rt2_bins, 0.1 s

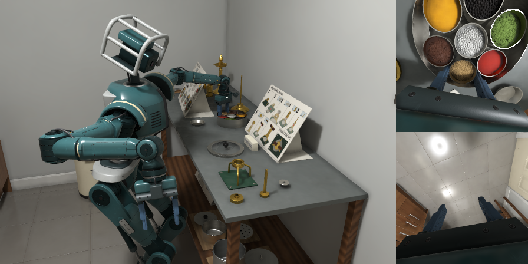R 300 -609 1002, 18 -28 -94, 94 34 7, 76. L 329 691 845, 1 -1 -100, -57 -82 0, 56. Base. Camera 545 -1384 1621, -16 90 -40, 98 18 0

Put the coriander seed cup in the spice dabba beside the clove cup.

0 128 128 128 128 128 128 79 128 128 128 128 128 128 90 128 128 128
